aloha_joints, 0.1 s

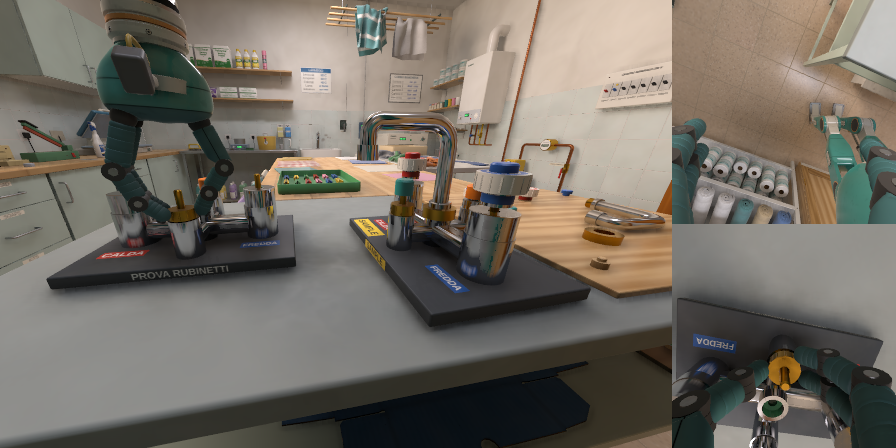R joints 140 38 -121 92 -51 56 154, 496 -24 940, 1 4 -100, 7 100 4, 22, tips 0 -21 145, 12 17 146, -12 20 146. L joints 99 118 -49 124 -56 105 -51, 301 380 1116, 0 0 -100, 0 -100 0, 126, tips 0 75 145, 12 -74 147, -12 -74 147. Torso joints 433. Base. Head -30 20. Camera 184 -47 1010, 81 -47 -34, -50 -87 0
[1.735, 2.053, -0.850, 2.159, -0.971, 1.841, -0.890, 1.00, 0.000, 0.075, 0.145, 0.012, -0.074, 0.147, -0.012, -0.074, 0.147, 2.445, 0.660, -2.111, 1.601, -0.884, 0.980, 2.685, 0.18, 0.000, -0.021, 0.145, 0.012, 0.017, 0.146, -0.012, 0.020, 0.146, 0.433, 0.000, 0.000, 0.000, -0.523, 0.349]

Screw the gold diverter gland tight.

[1.735, 2.053, -0.850, 2.159, -0.971, 1.840, -0.891, 1.00, 0.000, 0.075, 0.145, 0.012, -0.074, 0.147, -0.012, -0.074, 0.147, 2.445, 0.660, -2.111, 1.601, -0.884, 0.980, 2.684, 0.25, 0.000, -0.026, 0.145, 0.012, 0.024, 0.146, -0.012, 0.023, 0.146, 0.433, 0.000, 0.000, 0.000, -0.524, 0.349]
